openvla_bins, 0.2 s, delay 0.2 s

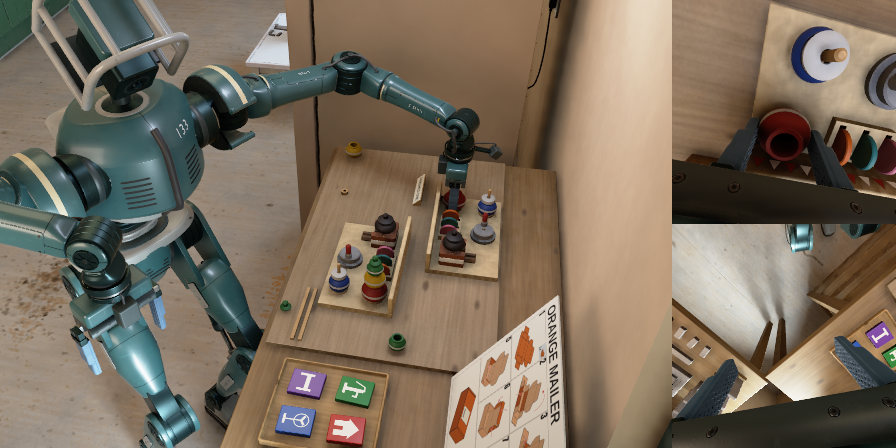R -326 185 1067, 2 76 65, 68 -49 55, 110. L 288 -64 1661, 2 76 65, -21 64 -74, 55. Base. Camera 1088, -2 -76 -65

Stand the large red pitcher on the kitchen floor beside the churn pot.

128 128 128 128 128 128 255 128 128 128 128 128 128 164 128 128 128
